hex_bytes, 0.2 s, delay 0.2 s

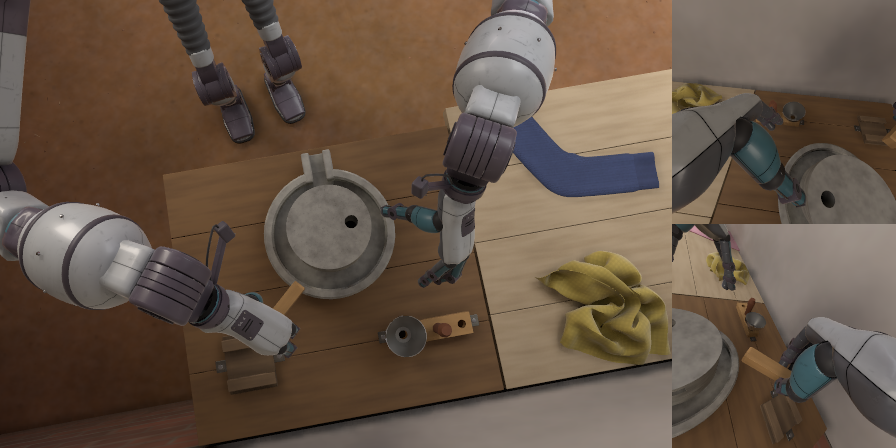R -114 910 -36, 0 100 -1, 80 -1 -60, 16, tips 21 38 153, 29 75 155, 6 75 155. L 126 922 96, -52 85 -4, -51 -28 82, 119, tips 22 14 151, 30 -130 153, 6 -130 155. Camera 1881, 0 99 14, 100 0 0

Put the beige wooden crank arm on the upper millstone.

83864784680C8039C7FE1800800800800800800800800800800800800800800800000800800800800800800800800800
